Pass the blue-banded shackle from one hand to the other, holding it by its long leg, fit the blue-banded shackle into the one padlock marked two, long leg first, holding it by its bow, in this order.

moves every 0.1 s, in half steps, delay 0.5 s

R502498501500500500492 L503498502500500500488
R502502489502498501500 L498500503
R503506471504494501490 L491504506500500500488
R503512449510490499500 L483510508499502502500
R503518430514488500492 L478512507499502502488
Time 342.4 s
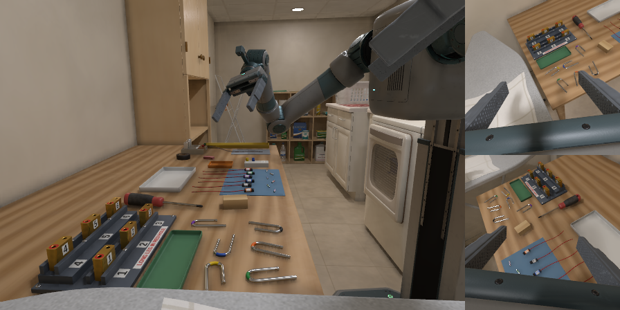C513 R494521474467563430425527560128e544536577 L532498330429566525540508591128e637515309

R503522413516486501500 L474516509501502503500
R504526397519484501492 L472518510501502503489
R504528390522482500500 L468520512
R506528384522480500493 L465522513498502503488
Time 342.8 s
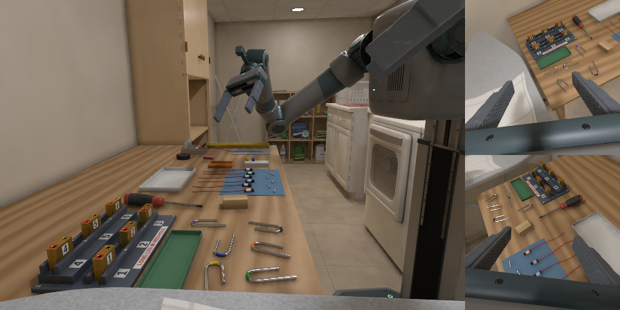C513 R494522470469565431423525559112e541536573 L531499331430566526540508591106e637515309

R504530382522480500500 L461524515
R504530382521480502492 L458526515499502504489
R503528384521480502500e464468377 L456528516499502504500
R505528385521480502492e471466375 L456528516499502504489
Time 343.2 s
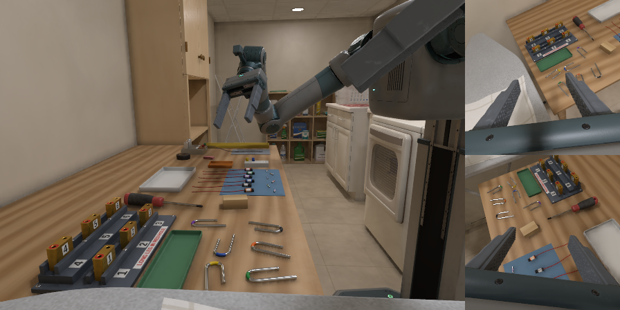C513 R495527452475573436418519553096e531533557 L525502332429565527542508591083e636515309

R506528384522480500500e476462374 L456528516499502504500
R503528384522480500492e482456372 L457526514499502504489
R503528384521480502500 L459524514499502504500
R503530384521480502491 L462522513499502504488
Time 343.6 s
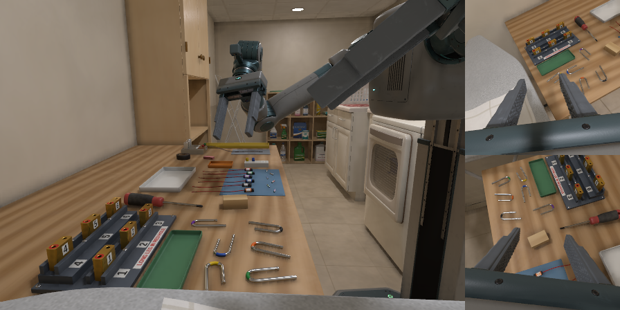C513 R495533431483581444411512545081e523527536 L518508334429565527543509590060e634514308

R503534387521480502500 L467520514499502504500
R501538390521480502500 L471520512501502503500
R502546403521482502500 L473518511501502503500
R501556419518484502500 L474516509
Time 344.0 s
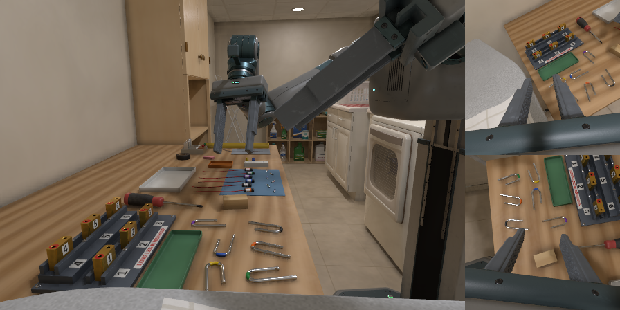C513 R495538409490588454406507534065e519520513 L509513336428563528544511589038e631512307

R502564446513486502500 L476514511499502502500e487484494
R500566471511490502500 L479512510499502502500e487482494
R499562490506492502500 L482508509e489486495
R499554497504494501500 L484508509501502503500e489494498
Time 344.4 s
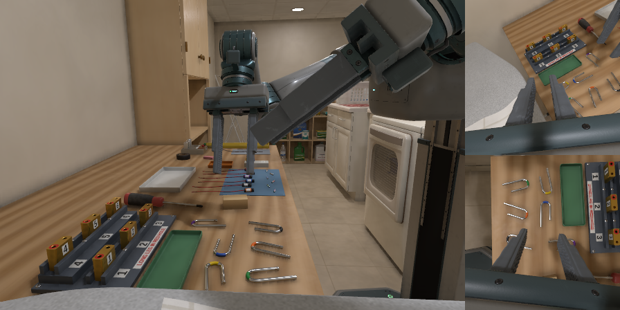C513 R495546389495594466403503523056e521510490 L503517338427562529545511589026e629510306

R500538500502496501500 L488504507
R503520499 L495502504
hold
R503498502
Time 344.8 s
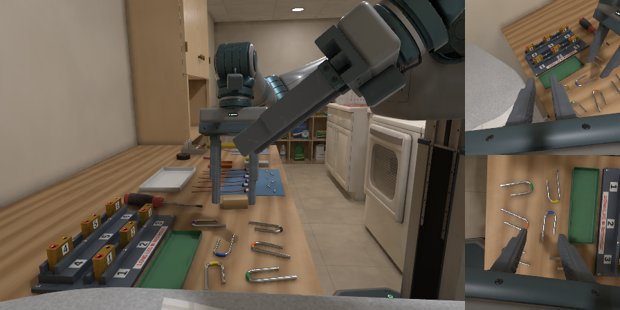C513 R495558382497596473401501515056e525508479 L499520339427562529546512588026e626507305

hold
hold
hold
hold
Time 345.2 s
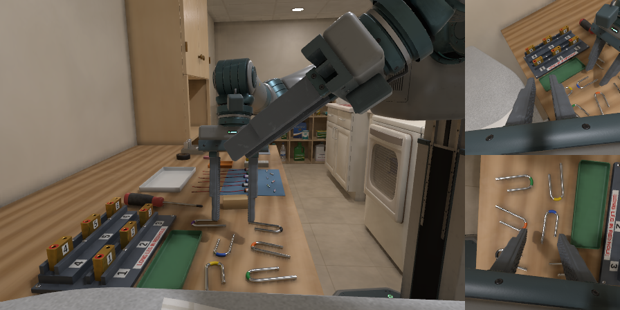C513 R495563381497597474401500514056e526510478 L497521340427561530546512588026e626507305

R504496505 L504496505
hold
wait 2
R502496501
hold
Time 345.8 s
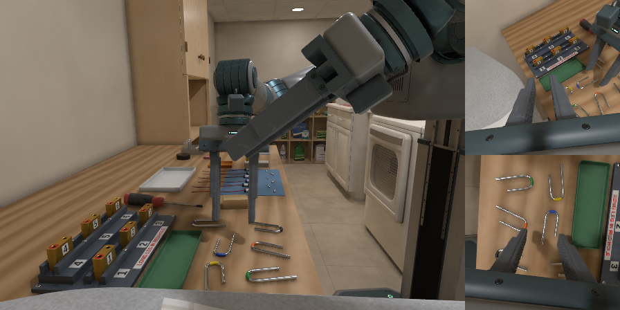C513 R495563381497597474401500514056e526510479 L497521340427561530546512588026e626507305

R502498501500500500460
R499512497
R496528492
R496536492502498501500
R497536493
R498530496
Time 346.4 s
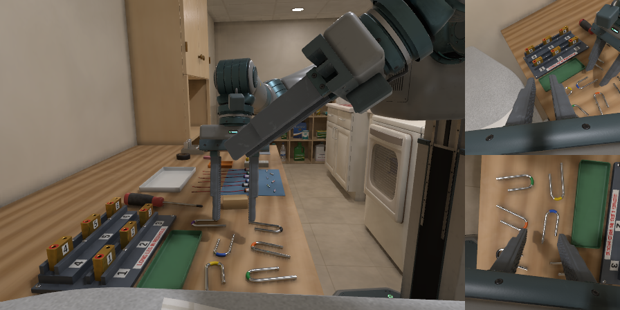C513 R495562382497597474401500514056e526510479 L497521340427561530546512588026e626507305

R500526500
R501518503e511514491
R502512501
R502506501
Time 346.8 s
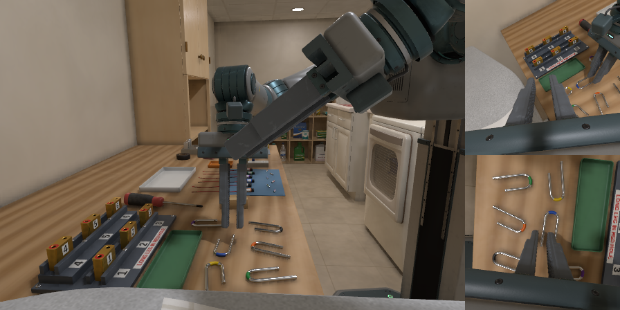C513 R494567380497597475401500513016e528511476 L497521340427561530546512588026e626507305

hold
hold
R502498501500500500484
hold
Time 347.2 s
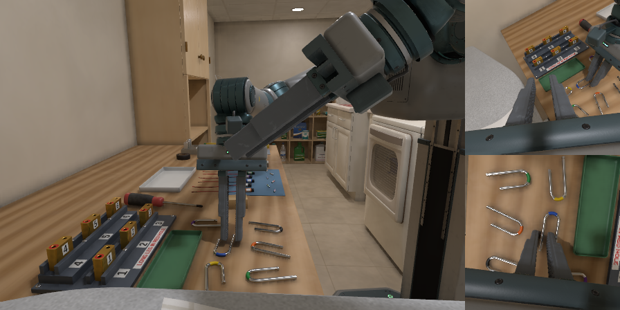C513 R494572380497597475401500513016e529513475 L497521340427561530546512588026e626507305

hold
hold
R502488504 L499498512499500497500
R504466505 L494498530503504492500
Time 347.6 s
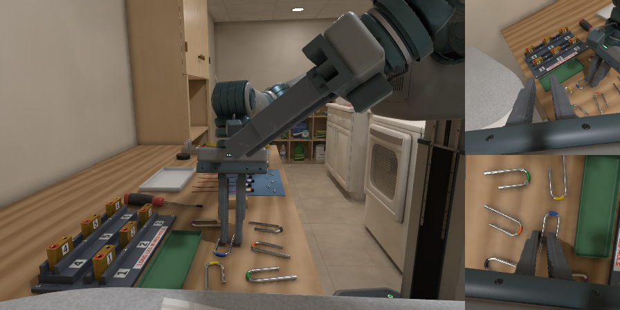C513 R494573380497597475401500513005e529513475 L497521340427561530546512588026e626507305

R502448508497500501500 L489498545505506489500
R498440513496500502500 L487500552506508487500
R498444518495500504500 L490502551504508486500e456452490
R496446521493498507500 L490502551506508484500e448486499
R493454529491498511500 L488500554507508486500
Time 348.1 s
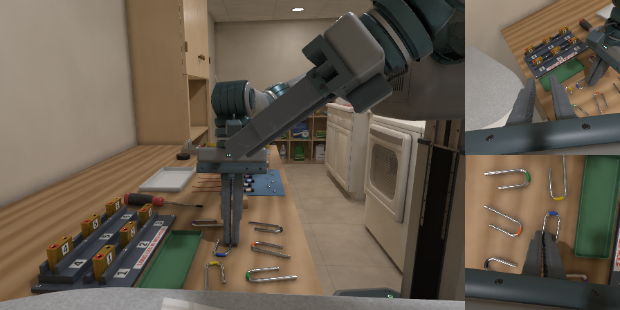C513 R494572380497597475401500513005e529513475 L497521341427562530546511588026e624505304

R487462537488498514500 L486500558508508484500
R486466543484498516500 L485500562508508484500
R482466553481498521500 L482502574509510479500
R477466567476498525500 L476504594509514475500
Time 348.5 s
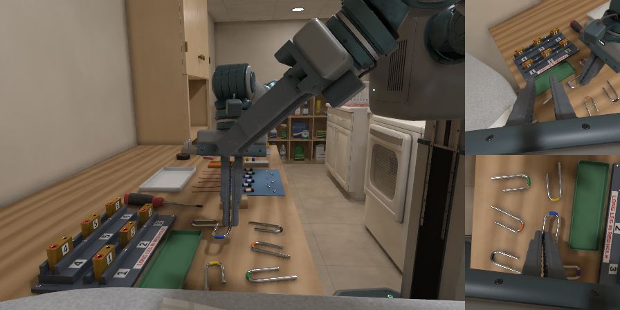C513 R494562382495596473401498513005e525511480 L494522350434566536551504586026e617496302

R473464576473496530500e491550621 L470502610513516470500
R473466580472496532500e499552627 L467502618514518468500
R473464580472496532500 L470502617514518468500
R474464579472496532500 L471502615514518468500
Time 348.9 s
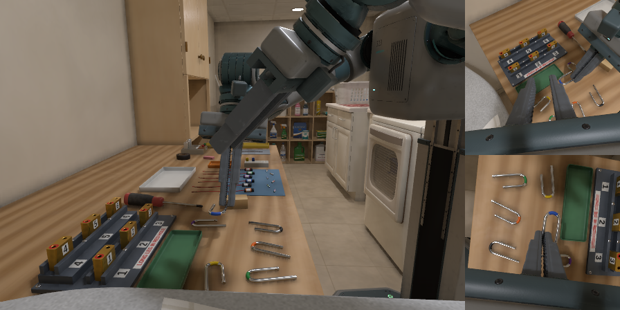C513 R491556388486593465401490512005e521514493 L491522359443571542555495584026e604503305

R476464580472496532500 L472500614514516468500
R476462580471496533500 L472500611513516470500
R475464577472496532500 L474500603512514472500
R478466572474498528500 L476500594511514473500
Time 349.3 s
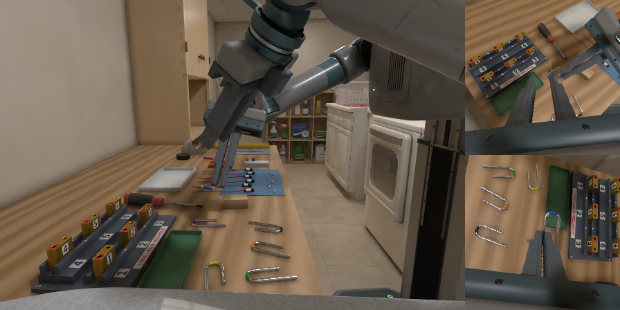C513 R486550401471582451404474513005e520523516 L486523378461575553560478577026e579511316

R482470563476498525500 L479500582508512477500
R485472555478498522500 L483498573509510479500
R486478546482498519500 L486498560507508483500
R489482538486498517500 L490498551506506487500
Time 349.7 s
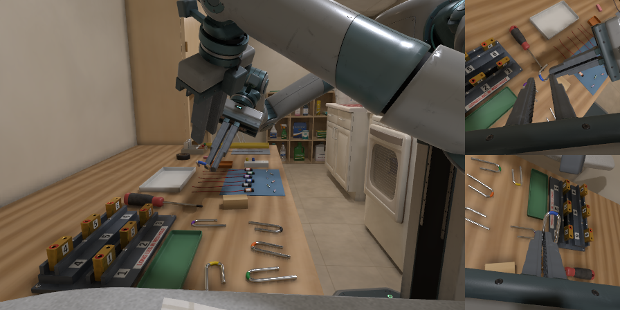C513 R481543415458565437411458517005e525530538 L480524398482576562562459567026e559513329

R494486527491498511500 L493498536504504491500
L497498519502502497500
hold
hold
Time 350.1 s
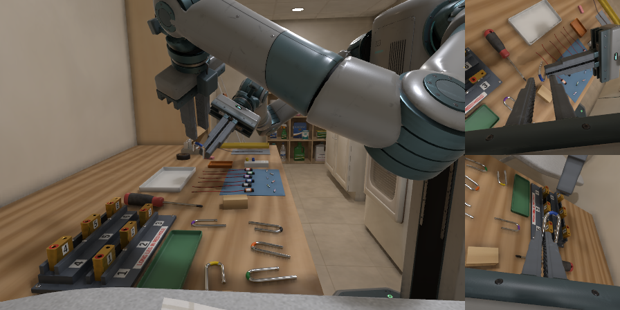C513 R477539426450549428417448522005e531535553 L476524412498574568559446560026e547513340

hold
hold
hold
L502498501
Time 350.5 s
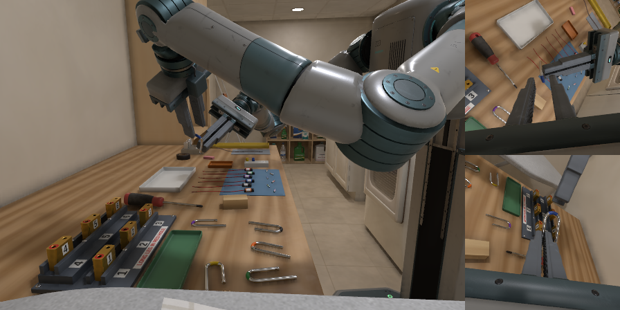C513 R476537430448542425420445524005e534536557 L474524418504572569558442557026e544512344

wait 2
L503510509501498496500
L506520521503494492500
L506526528502494489500
L506524528501494491500
R502498501499500502500 L506520523503494492500
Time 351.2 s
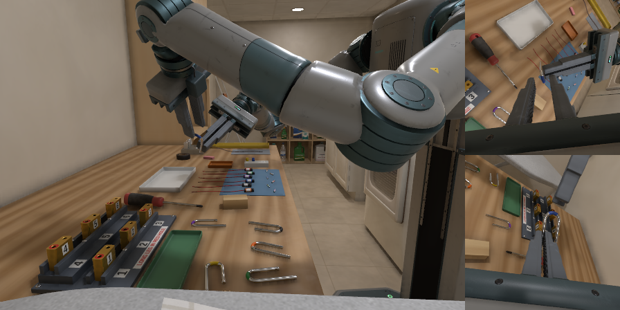C513 R476537430448542425420445524005e534536557 L474524418504572569558442557026e544513344

L506516521502494494500
L504512515
L502508511499498497500
hold
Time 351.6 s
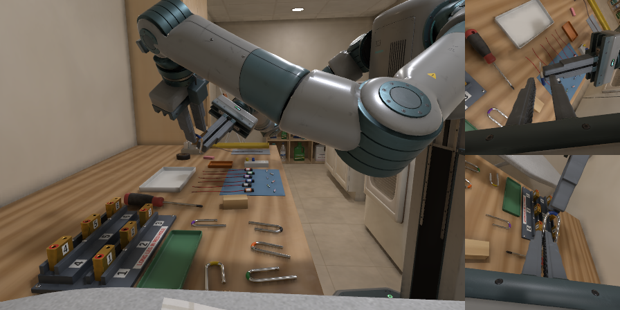C513 R476537430448542425420445524005e534536557 L475528421505571570553438558026e544515346

hold
hold
L503498502500500500474
Le497506508
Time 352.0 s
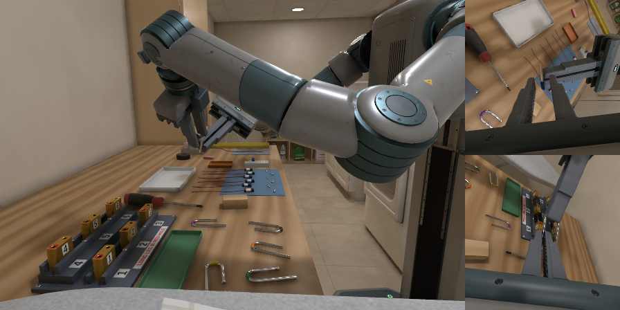C513 R476537430448541425421444524005e534537557 L475531424506570571550436559026e544517347

hold
hold
L502496501
hold
hold
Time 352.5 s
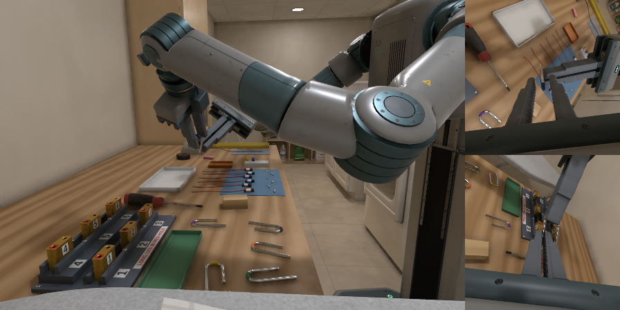C513 R476537430448541425421444524005e534537557 L475532424506570571549436559009e544517347

R503498502500500500511
hold
hold
hold
R506494509
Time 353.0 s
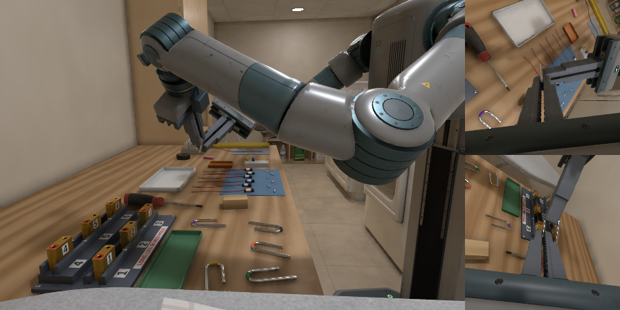C513 R476537430448541425421444524005e534537557 L475532424506570571549436559005e544518348

R514486522
R524478536 L499498497499502502500
R534472547 L497500491493508503500
R536472551 L492502480487514506500
R534474549 L487504472483520508500
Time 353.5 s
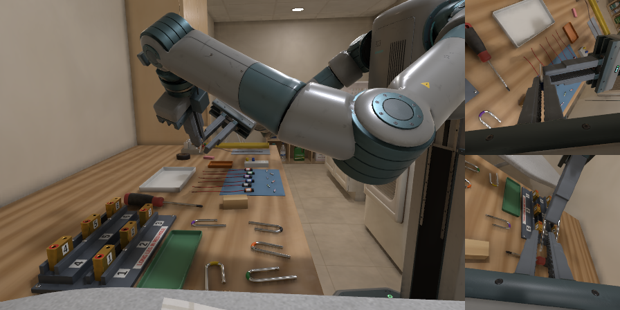C513 R476537430448541425421444524016e534537557 L475532424506570571549436559005e544518348

R529476543500502500534 L483504464479526510500e466450516
R523478537 L480506458476530511500e459434514
R518484524500500500540 L476506453473534511500e462422511
R510492514500500500524 L476506450471534512500e464416510
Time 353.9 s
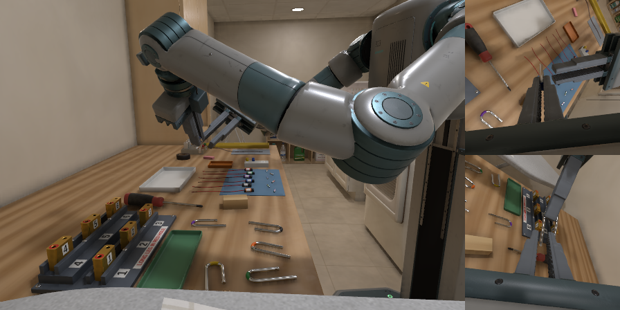C513 R480533436448541425421444525016e536536564 L475532423507572569551438559005e542516348

R506496506500500500537 L474506449469534513500e466412511
L475504447469534513500e469416513
L475504447471534512500e474432521
L473504446472534513500e471438526
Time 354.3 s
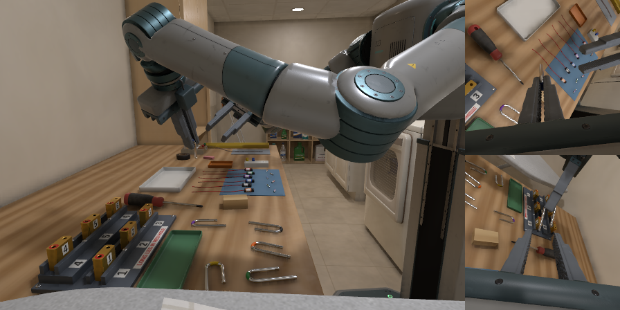C513 R485529443447541426421444525062e538534570 L471533417514580558564448557005e537506350

L472504448472534513500e475444527
L472504448469534513500
L471502449469534513500
L471502449469534513500
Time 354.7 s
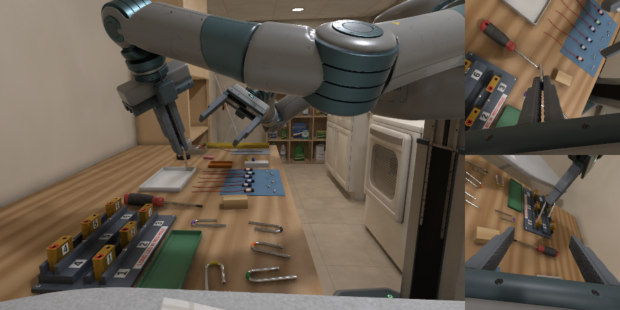C513 R486529445447541426421444525100e538534571 L466535407518590539579463549005e532491352

L470502448472534513500
L471502449472534513500
L471502449473532511500
L473502453473532511500
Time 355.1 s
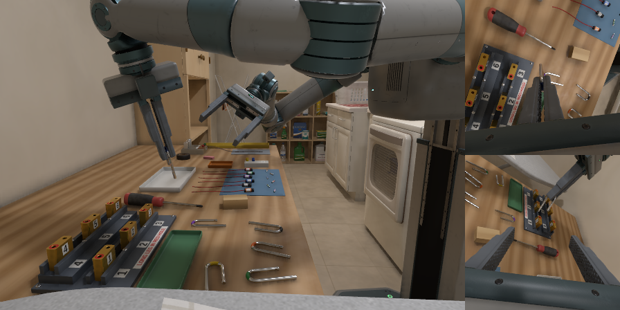C513 R485529445447541426421444525100e538534571 L461536398517597519590477536005e528483355

L475504459476528511500
L478506464479526510500
L481510468482522509500
L483516472483520508500
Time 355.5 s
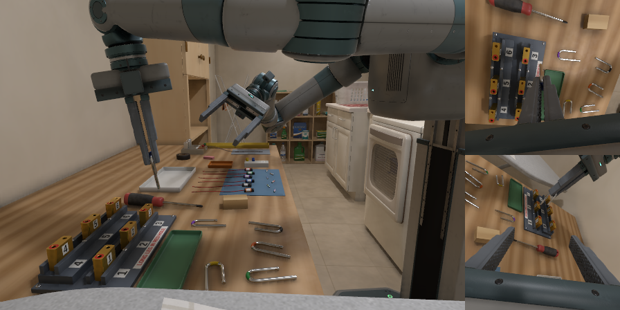C513 R485529445447541426421444525100e538534571 L455537389512599499597488519005e526479358

L485522476487516506500
L489532483489512505500
L495534489493508503500
L497530493496506502500
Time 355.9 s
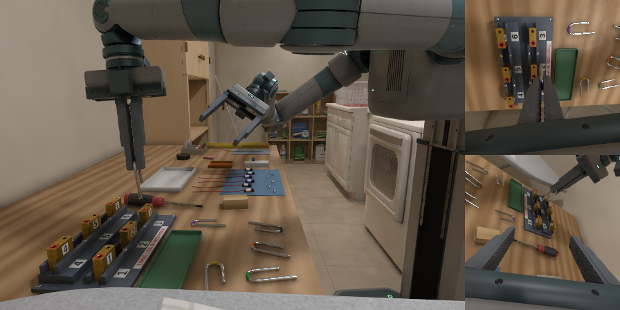C513 R485529445447541426421444525100e538534571 L450538381505599484600496503005e526478359

L501518496497504501500
L501508498499502502500
L503502499
hold
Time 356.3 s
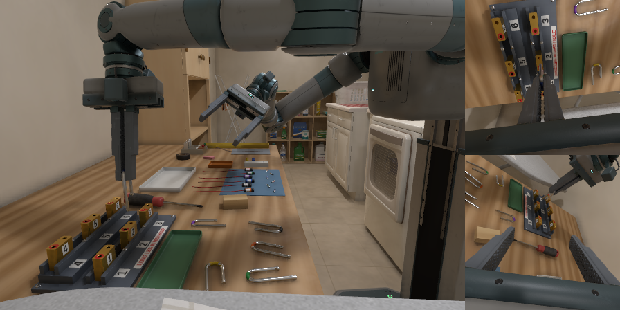C513 R485529445447541426421444525100e538534571 L448543377499597475600499494005e526480358

hold
hold
hold
R503498499
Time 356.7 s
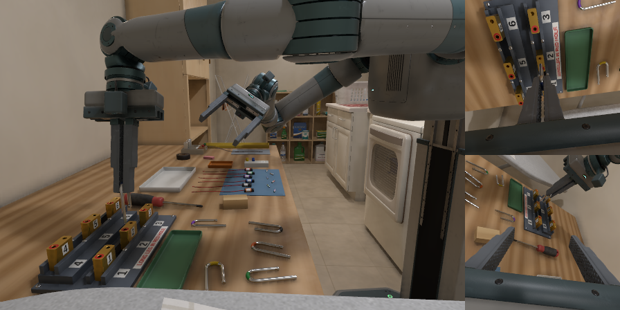C513 R485529445447541426421444525100e538534571 L447546376498597474600500491005e526481358

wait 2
R503498499 L502500501
L502504501
L502506501499500502500
L503506499
L503506499
L503506499
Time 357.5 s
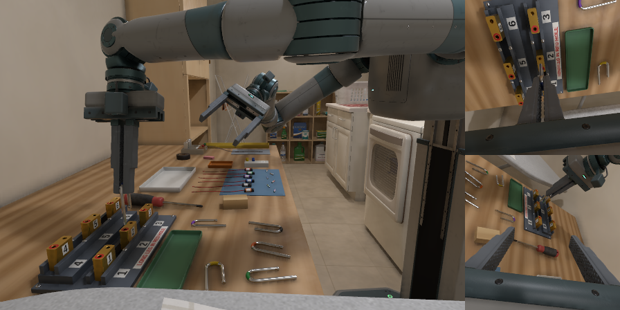C513 R486529444447541426421444525100e538534571 L447547376498597474600500492005e526481358

L502506501
L503506502
L503506502
L503508502
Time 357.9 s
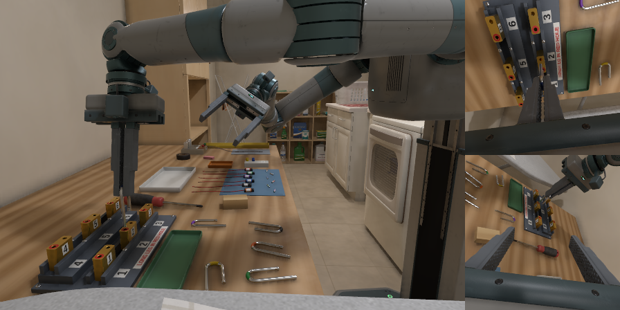C513 R486529444447541426421444525100e538534571 L447548376497596474600500492005e527482358

L502510501
L502510501
L502510501
L502510501
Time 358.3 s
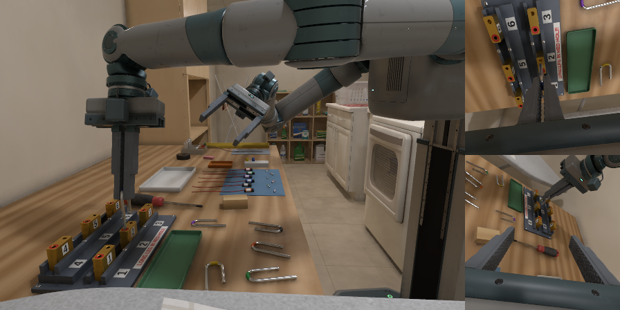C513 R486529444447541426421444525100e538534571 L447550376497596474600500492005e527483358

L502510501
L503510499
L504510501
L504510501
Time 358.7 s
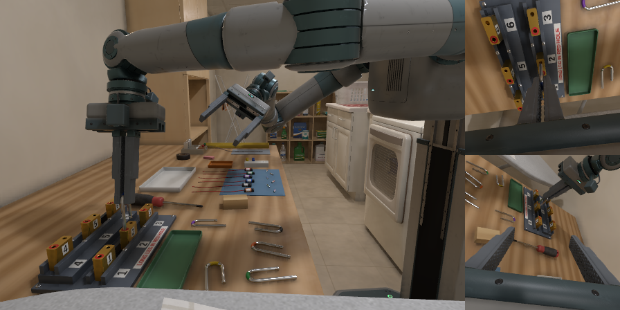C513 R486529444447541426421444525100e538534571 L447552376498596474600500492005e527484358

L502510501
L502510501
L502508501
L502508501
